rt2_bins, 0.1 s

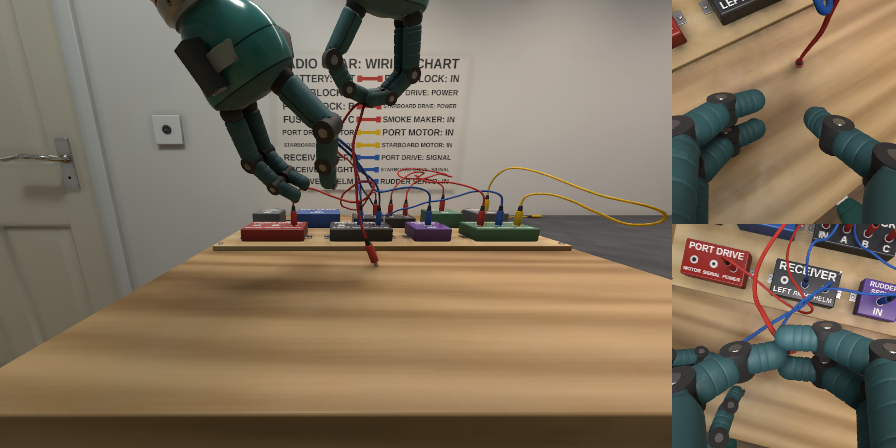R 505 -37 212, 41 14 -90, 28 -96 -2, 0, tips 0 -7 129, 12 3 130, -12 3 131. L 436 29 120, 35 -44 -83, -55 -81 20, 26, tips 0 23 145, 12 -21 146, -12 -21 147. Base. Head 0 13. Camera 190 0 126, 98 0 -22, 0 -100 0

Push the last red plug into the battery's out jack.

0 128 128 128 128 128 128 255 128 128 128 128 128 128 128 128 128 128 125 122 127 128 128 201 128 128 128 128 128 128 128 128 128 128 128 128 128 128
